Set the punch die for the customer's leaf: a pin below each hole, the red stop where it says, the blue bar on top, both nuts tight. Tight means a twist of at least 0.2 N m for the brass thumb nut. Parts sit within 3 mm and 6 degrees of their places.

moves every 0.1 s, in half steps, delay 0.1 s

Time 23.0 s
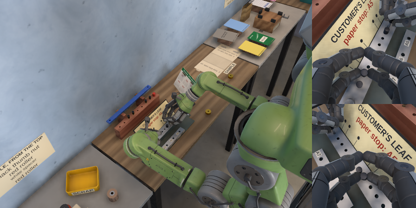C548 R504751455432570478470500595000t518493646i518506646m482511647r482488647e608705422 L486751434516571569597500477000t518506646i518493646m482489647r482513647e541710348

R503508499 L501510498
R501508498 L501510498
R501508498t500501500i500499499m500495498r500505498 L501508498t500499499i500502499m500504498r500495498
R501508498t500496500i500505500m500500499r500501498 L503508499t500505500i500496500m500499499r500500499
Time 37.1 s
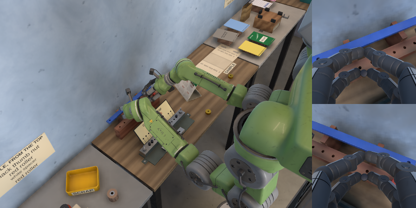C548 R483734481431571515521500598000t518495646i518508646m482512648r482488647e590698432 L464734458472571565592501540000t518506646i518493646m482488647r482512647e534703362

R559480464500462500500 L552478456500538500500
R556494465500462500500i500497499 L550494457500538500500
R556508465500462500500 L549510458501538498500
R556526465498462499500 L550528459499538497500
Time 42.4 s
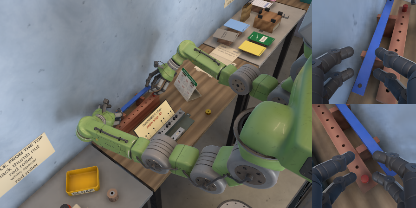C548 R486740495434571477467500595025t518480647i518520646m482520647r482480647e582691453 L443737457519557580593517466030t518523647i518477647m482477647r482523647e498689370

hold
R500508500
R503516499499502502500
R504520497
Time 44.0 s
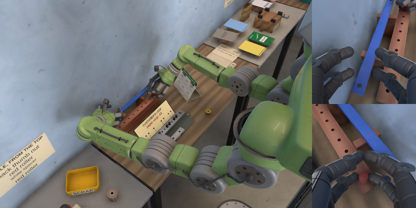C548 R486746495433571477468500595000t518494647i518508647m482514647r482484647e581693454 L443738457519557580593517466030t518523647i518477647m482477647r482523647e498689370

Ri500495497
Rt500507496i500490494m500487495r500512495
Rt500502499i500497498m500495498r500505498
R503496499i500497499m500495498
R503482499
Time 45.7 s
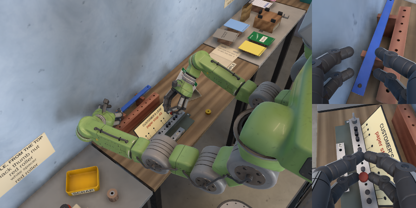C548 R508738454448571453433499574000t518494646i518507646m482513647r482485646e598697434 L443738457519557580593516466030t518523647i518477647m482477647r482523647e498689370

R543572456500488500500
R528560474500494500500
R513542489
R505520498
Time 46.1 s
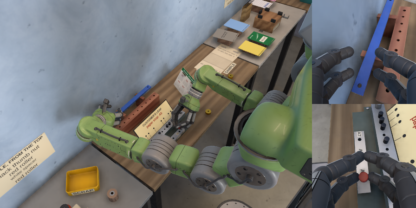C548 R516752446451571449427499569000t518494646i518507646m482513647r482485646e604703427 L443738457519557580593517466030t518523647i518477647m482477647r482523647e498689370

hold
hold
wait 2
R501500498
R501502498
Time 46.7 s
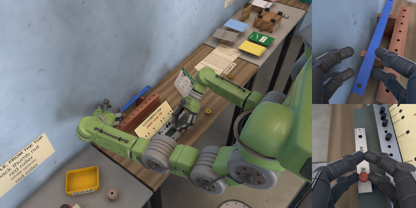C548 R516754446451571449427500569000t518494646i518507646m482513647r482485646e605703427 L443738457519557580593517466030t518523647i518477647m482477647r482523647e498689370

R501506498500498500500
R503508499
R503508499
R503506499
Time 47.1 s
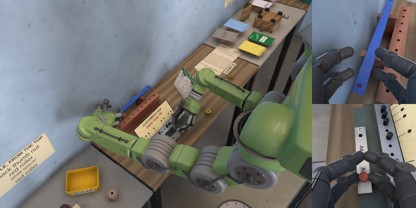C548 R516755446452571448427500568000t518494646i518507646m482513647r482485646e604704427 L443738457519557580593516466030t518523647i518477647m482477647r482523647e498689370

R503506499
R503506499t500498500i500500499m500498499r500503499
R501506498t500491500i500508500m500503499r500498499
Rt500487500i500512500m500507500r500495500
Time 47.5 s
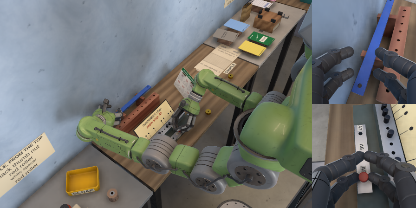C548 R516757446452571448427500568000t518493646i518508646m482513647r482485646e604704427 L443738457519557580593517466030t518523647i518477647m482477647r482523647e498689370

R503500499t500488500i500512501m500507500r500494500
hold
Rr500498500
R501496498
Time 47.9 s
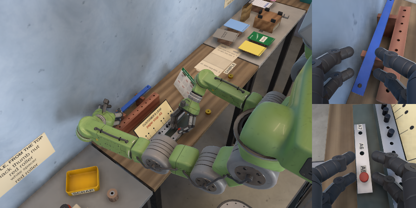C548 R516757446452571448427500568023t518480646i518519646m482520647r482480646e604704428 L443738457519557580593516466030t518523647i518477647m482477647r482523647e498689370

R501482498
R501466503
R490446517499502502500
R478432536499506506500t500497500i500503500m500503500r500497500
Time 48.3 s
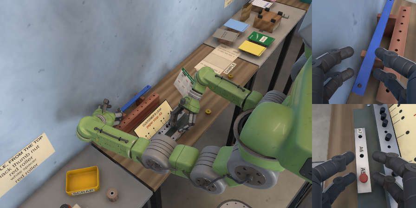C548 R515750448451571449427500569024t518480646i518520647m482521647r482479646e603702428 L443738457519557580593517466030t518523647i518477647m482477647r482523647e498689370

R463432557500508509500
R453440572501510510500m500502500
R448448581501512510500
R446454584500512512500
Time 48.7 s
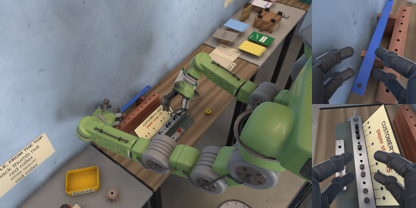C548 R506738460444567452432495573030t518477646i518523647m482523647r482477646e598698435 L443738457519557580593517466030t518523647i518477647m482477647r482523647e498689370

R443470585502512513500
R442488587502512513500
R441502589502514513500
R439512588502514513500
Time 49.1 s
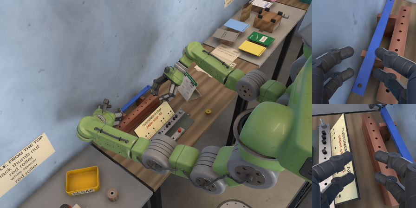C548 R493733479435562457438490578030t518477646i518523647m482523647r482477646e588694448 L443738457519557580593517466030t518523647i518477647m482477647r482523647e498690370

R443518585502514513500
R450516577503514511500
R462512555502510508500
R476508535502508505500
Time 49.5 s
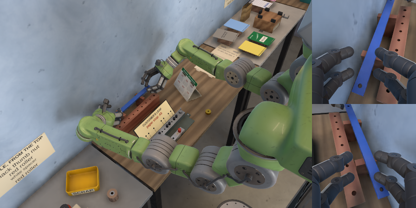C548 R481736497427557462446485583030t518477646i518523647m482523647r482477646e578689461 L443738458519557580593517466030t518523647i518477647m482477647r482523647e498690370

R491504516
hold
hold
R502498497
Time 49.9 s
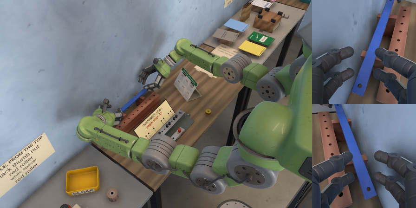C548 R478737500425556464448484584030t518477646i518523647m482523647r482477646e575687465 L443738457519557580593517466030t518523647i518477647m482477647r482523647e499690370

hold
hold
R501508498 L501508498
R499516497 L501516498
R498520499 L500520500501498498500
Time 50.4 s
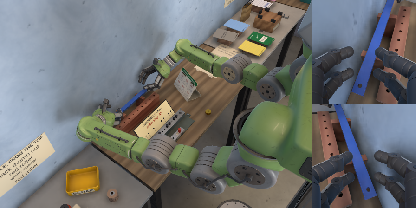C548 R478738500425556465449484584030t518477646i518523647m482523647r482477646e575687465 L443738457519557580593517466030t518523647i518477647m482477647r482523647e498690370

R500520500t500502500i500497500m500497500r500502500 L500520500t500496500i500504500m500503500r500497500
R500516500t500504500i500495500m500495500r500504500 L500518500500500500500t500494500i500506500m500505500r500495500
R501514498m500495500 L500514500
R501506498t500504500i500495500m500495500r500504500 L503506499t500494500i500506500m500505500r500495500
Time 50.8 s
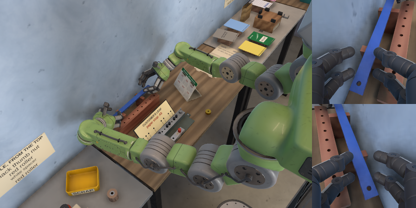C548 R477743501425556465449484584026t518478646i518521647m482521647r482478646e574687466 L442743458519556580593516467024t518520647i518480647m482479647r482521647e497690371

Rt500504500i500495500m500495500r500504500 Lt500494500i500506500m500505500r500495500
Rt500504500i500495500m500495500r500501500 Lt500494500i500506500m500500499r500500499
Rt500504500i500495500m500500499r500499500 Lt500494500i500506500m500500499r500501500
R504498497t500504500i500495500m500500499 Lt500494500i500506500
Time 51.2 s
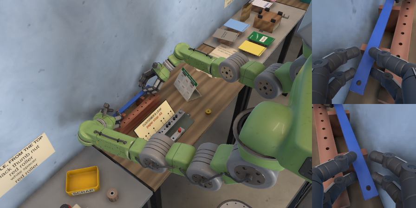C548 R477744501425556465449484584016t518483646i518515647m482518647r482481647e573687467 L442744458519556580593516467010t518513647i518487647m482481647r482518647e496689371

Rt500504500i500495500 Lt500494500i500506500
Rt500504500i500495500 Lt500495499i500506499m500500501
Rt500504500i500495500 Lt500497498i500505497m500505499r500494498
Rt500504500i500495500 Lt500493496i500511494m500512496r500487496
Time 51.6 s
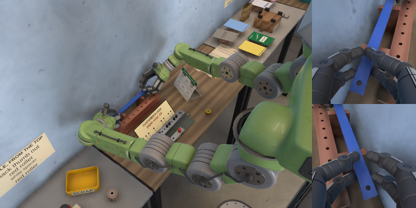C548 R477744501425556465449484584005t518488646i518510647m482518647r482479647e573687467 L442744458519556580593516467000t518506647i518492647m482480646r482519647e496689371

Rt500504500i500496500 Lt500499498i500504497m500505498r500494498
Rt500504501 Lt500499499r500496499
Rt500504500 Li500503499
Rt500502498i500494497m500495498r500505498 Li500503499
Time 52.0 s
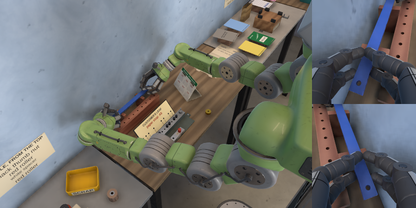C548 R477744501425556465449484584000t518492647i518506647m482518647r482479647e573687467 L442744458519556580593516466000t518507646i518494646m482481646r482517646e496689371

Rt500502498i500493497
Rr500505499
Rt500503499i500493498m500495499r500506499
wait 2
R505496496 L504496497
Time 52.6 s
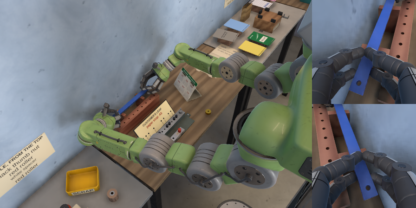C548 R477744501425556465449484584000t518492647i518504647m482517646r482481646e573687467 L442744458519556580593516466000t518507646i518493646m482481646r482518646e496689371

hold
Ri500495497 L505496496
hold
hold
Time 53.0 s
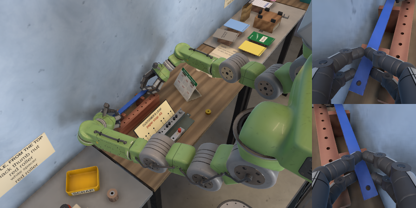C548 R477744501425556465449484584000t518492647i518504647m482517646r482481646e574687466 L443744458519556580593516466000t518507646i518493646m482481646r482518646e497690371

hold
Ri500495498
R504490497t500503499 L504490497
R505480496 L506480497
R516470488i500495498 L516470488
R530464475 L530464475
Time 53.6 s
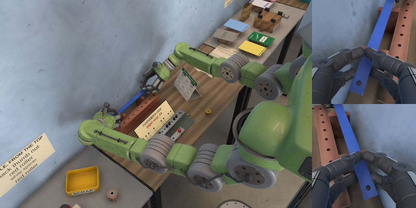C548 R477742501425556465449484584000t518492647i518505647m482517646r482481646e574687466 L443742458519556580593516466000t518507646i518493646m482481646r482518646e497690371

R548464460t500502498 L547464462
R563468448 L562470450
R573476440500498500500i500496498 L572476442
R575482439500498500500 L575482439e571544455
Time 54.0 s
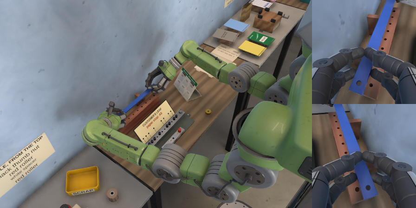C548 R486735493425556465449484584000t518492646i518504647m482517646r482481646e584693456 L452736451519557580593516467000t518507646i518493646m482481646r482518646e509696363

R575488439i500496498e560534438 L575488439e571540455
R574494438 L575494439
R573508440 L573508440
R571524443 L572526442
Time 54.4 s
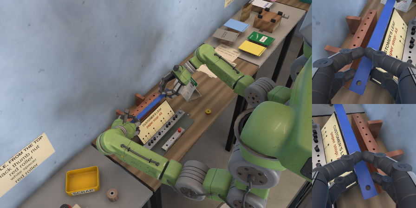C548 R503732480425556466449483584000t518491646i518504646m482517646r482481646e598700441 L468733437518557580593517467000t518507646i518493646m482481646r482518646e526705353

R562540450 L562540450
R546550464 L546548464
R526548478 L526548478
R512538491 L510538490
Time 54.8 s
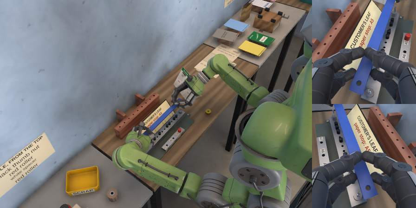C548 R516740470425556465449483584000t518491646i518504646m482517646r482481646e608705429 L481740427519556581593517467000t518507646i518493646m482481646r482518646e539709346

R504522497 L504522497
L501508498
R504500497
L504498497
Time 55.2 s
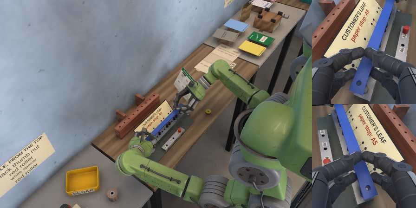C548 R517745469425556465448484584000t518491646i518504646m482517646r482481646e609706428 L482746426519556580593516467000t518507646i518493646m482481646r482518646e541711345

Ri500497498
R501498498
Rt500502499
hold
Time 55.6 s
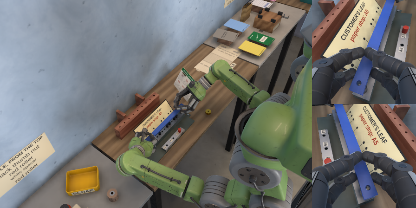C548 R517745469425556465448484584000t518492646i518504646m482517646r482481646e609706428 L482746426519556580593516467000t518507646i518493646m482481646r482518646e541711345

R501500498
R500502500 L502502497
R500506500 L502508497
R500508500 L501510498
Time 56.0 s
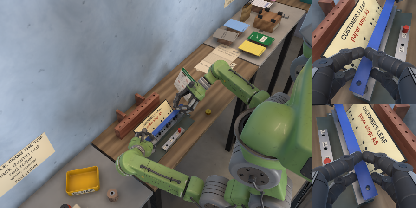C548 R517746469425556465448484584000t518491646i518505646m482517646r482481646e609706428 L482746426519556580593516466000t518507646i518493646m482481646r482518646e541711345

R501510498 L501510498
R503510499 L503510499
R503508499 L503508499
R503508499 L501508498
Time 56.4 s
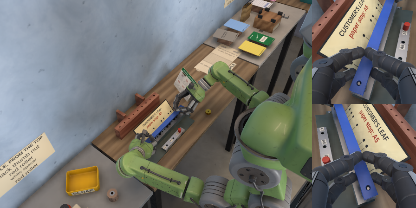C548 R517748469425556465448484584000t518491646i518505646m482517646r482481646e609707429 L482749426519556580593516466000t518507646i518493646m482482646r482518646e541712345

R501508498 L501508498
R501510498 L501508498
R503510499i500497499r500505499 L501508498i500502499m500504499
R503510499t500496500i500505500m500499499r500502499 L501508498t500504500i500496500m500501499r500499499
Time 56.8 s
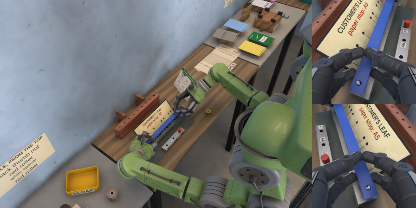C548 R516750469425556465448484584000t518491646i518505646m482517646r482481646e609708429 L482751426519556580593516467000t518507646i518493646m482482646r482518646e541712345

R503506499t500487501i500516501m500504500r500497500 L503506499t500513501i500487501m500497500r500504500
R501502498t500483501i500521501m500507500r500495500 Lt500517501i500483501m500494500r500506500
Rm500507500r500495500 L501500498r500506500
Rt500494500i500509500
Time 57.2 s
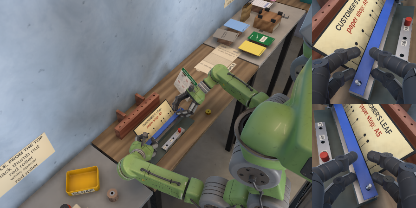C548 R517752469425556465448484584020t518481647i518516647m482520646r482479646e609708429 L482752426519556580593516466018t518518647i518484647m482479646r482521646e541712345

Rm500502500
hold
Rt500501500
R500500500i500499500 L502500501
hold
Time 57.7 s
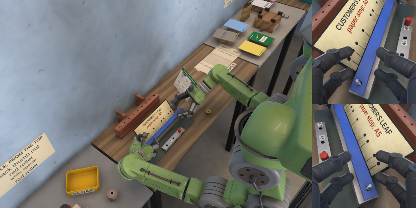C548 R516752469425556465448484584034t518475647i518525647m482525646r482475646e608708429 L482752426519556580593516467032t518524647i518476647m482475646r482525646e541712345

hold
R505484503500502500500t500499500i500501500m500501500r500499500 L504488500t500501500i500499500m500499500
R509468505500504500500t500498500i500502500m500502500r500498500 L508472502t500502500i500498500m500498500r500502500
R516444512498506499500 L512450507
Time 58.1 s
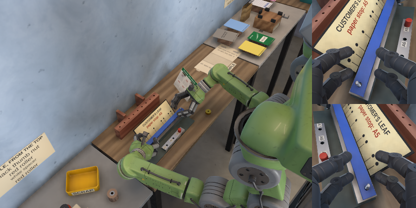C548 R517750470425556466449484585033t518475647i518525647m482525646r482475647e609708429 L482751426519556580593516467033t518525647i518475647m482475646r482525646e541712345

R525428521497510498500r500499500 L519434511498502499500
R540430539496514495500 L531428522495506497500
R555442554494518494500 L546434537493508496500
R567466565492520493500 L558454548492512493500
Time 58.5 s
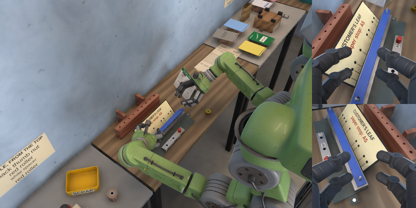C548 R523736476423557471456487589036t518474647i518526647m482526647r482474647e610704428 L488738430522558578592514464036t518526647i518474647m482474646r482526646e542709345

R572484572491520492500 L569478557491514492500
R574494573492522493500 L574492560491512492500
R574498572492526493500 L577496559491508495500
R575498570495528493500 L578498553494504499500
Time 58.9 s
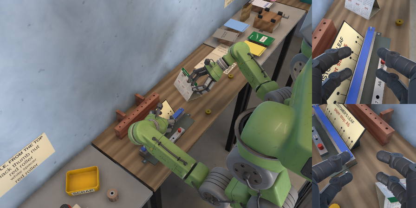C548 R539733492422559480471495596037t518474647i518526647m482526647r482474647e612701431 L503733443531562572589506456036t518526647i518474647m482474646r482527646e542706349

R576498568497530494500 L579500551496502500500
R577498566497532494500 L581500552496502500500
R576500568498534492500 L579500551496502500500
R576500568499534493500 L578500553
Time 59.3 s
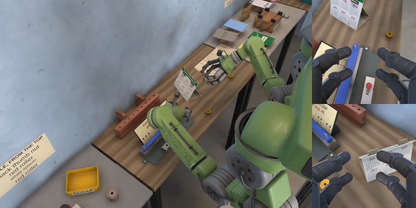C548 R556733508422563496494499600037t518474647i518526647m482527647r482474647e615699434 L520734455532566568588504454036t518526647i518474647m482474646r482527646e545706351

R575502567499534493500 L578500553496502500500
R575502567499536493500 L579500551496502500500
R576500565499536493500 L579500551496500500500
R576504565499534493500 L577508550496500500500
